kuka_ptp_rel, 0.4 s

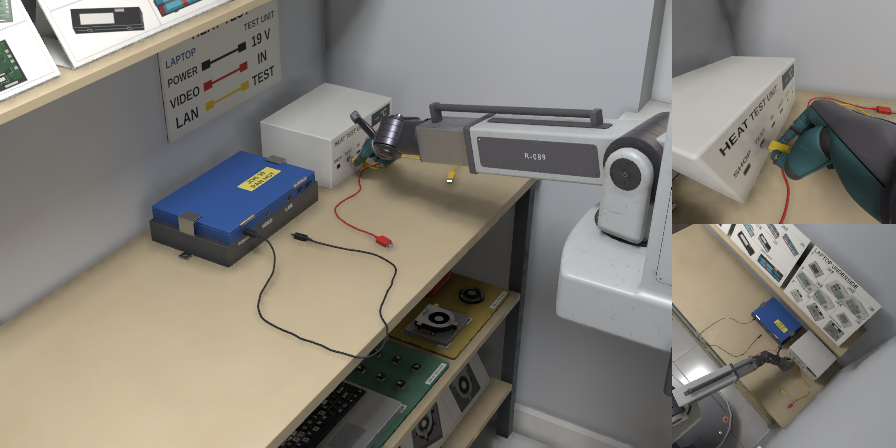R joints 11 76 112 -48 -39 119, 757 -221 57, 65 1 -76, 3 -100 1, 0, tips 17 37 121, 16 60 122, 7 33 70, -8 29 64, -17 31 57. Torso joints 692. Base. Camera -300 1497 1074, 47 -72 -51, -84 -54 -2

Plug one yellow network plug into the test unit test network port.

PTP_REL {A1 -0.01, A2 0.09, A3 3.7, A4 0.18, A5 0.08, A6 -0.32}
